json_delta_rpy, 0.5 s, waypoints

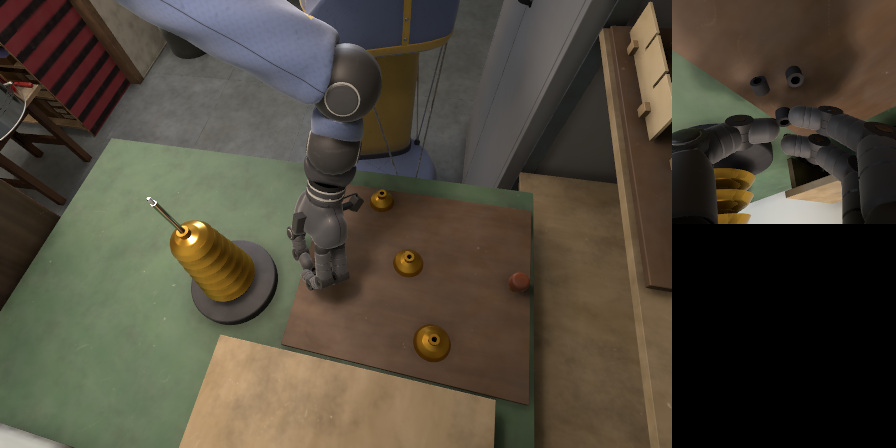R 794 -207 985, 36 -28 -89, 83 53 17, 4, tips 0 -16 158, 15 14 160, -15 8 158. Base. Camera 1039 -103 1624, -47 -7 -88, 5 99 -10

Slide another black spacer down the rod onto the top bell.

{"arm": {"position": {"x": -0.7, "y": -6.3, "z": 120.5}, "rotation": {"roll": 0.2, "pitch": -0.2, "yaw": 9.8}, "grip": 0.00, "thumb": {"thumb_x": 0.0, "thumb_y": 2.0, "thumb_z": -1.0}, "index": {"index_x": 0.0, "index_y": -4.1, "index_z": -1.9}, "middle": {"middle_x": 0.0, "middle_y": 0.9, "middle_z": 1.0}}}
